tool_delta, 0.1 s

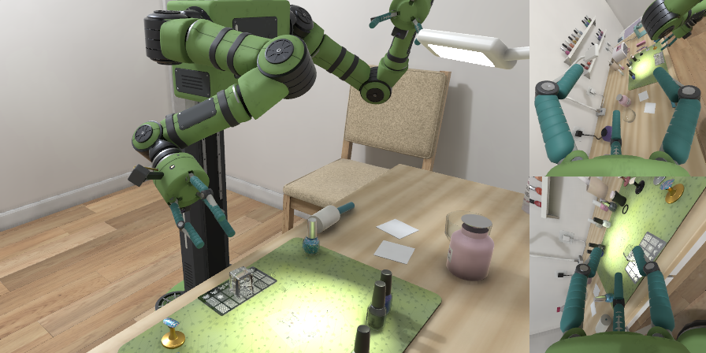R -80 333 600, 55 38 -74, -81 45 -37, 53. L 277 41 941, -42 16 -89, -87 20 45, 102. Camera 433, 0 38 93, 100 1 0

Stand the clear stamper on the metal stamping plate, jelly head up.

R486498494508514502500 L500500500
